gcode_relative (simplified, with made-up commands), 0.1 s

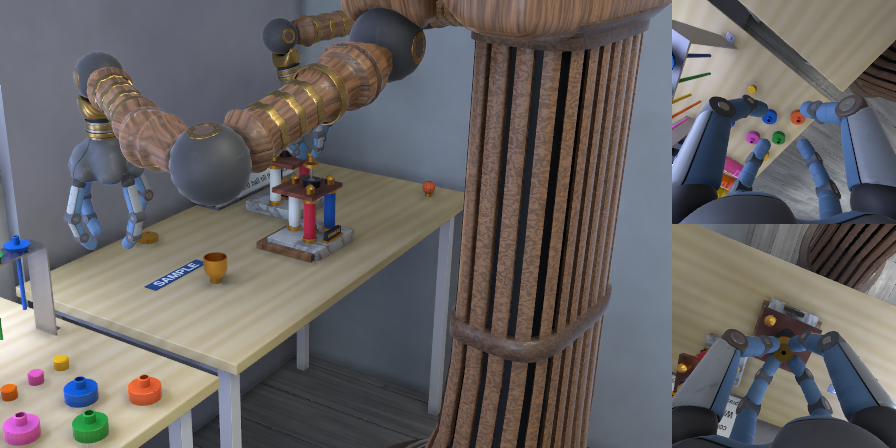R 558 -114 246, -20 -16 -97, 26 94 -21, 23, tips 0 -22 177, 22 0 177, 0 21 177, -21 0 178. L 446 561 268, 0 0 -100, 0 -100 0, 69, tips 0 45 179, 44 0 179, 0 -44 179, -44 0 179. Base. Camera -777 1442 874, 58 -72 -37, -77 -63 2

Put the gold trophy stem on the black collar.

T1 G91 G1 X0.2 Y0.4 Z-7.1 A0.0 B0.0 C0.0 S8.6
T2 G91 G1 X0.0 Y0.0 Z0.0 A0.0 B0.0 C0.0 S69.7
